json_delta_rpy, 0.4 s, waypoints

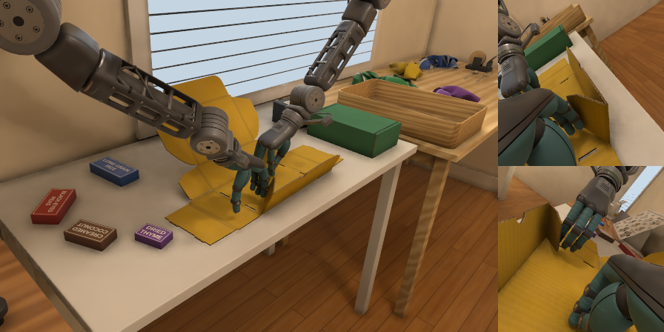R 114 -115 755, 4 18 -98, 13 97 18, 0, tips 11 48 120, 20 42 122, 2 51 124, -12 51 122. L 48 50 774, -2 -3 -100, 0 100 -3, 72, tips 15 -3 124, 21 -89 125, 4 -90 125, -13 -92 121. Base. Camera -450 680 1271, 56 -69 -46, -77 -64 4

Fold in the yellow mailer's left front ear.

{"right": {"position": {"x": -1.3, "y": -3.1, "z": -5.9}, "rotation": {"roll": -0.5, "pitch": 0.4, "yaw": -0.1}, "thumb": {"thumb_x": 5.0, "thumb_y": 16.8, "thumb_z": -7.2}, "index": {"index_x": -0.5, "index_y": -6.2, "index_z": -3.2}, "middle": {"middle_x": 2.6, "middle_y": -7.1, "middle_z": -2.1}, "ring": {"ring_x": 0.0, "ring_y": 0.2, "ring_z": 0.0}}, "left": {"position": {"x": 10.2, "y": -2.5, "z": 64.6}, "rotation": {"roll": -0.1, "pitch": 0.0, "yaw": 0.0}, "grip": 0.76, "thumb": {"thumb_x": -0.1, "thumb_y": 0.6, "thumb_z": 0.2}, "index": {"index_x": 1.0, "index_y": -2.6, "index_z": 0.0}, "middle": {"middle_x": 0.0, "middle_y": -0.1, "middle_z": 0.0}, "ring": {"ring_x": 0.2, "ring_y": -0.6, "ring_z": 0.0}}, "base": {"forward": 0.0, "left": -0.2, "turn_left": 0.0}}
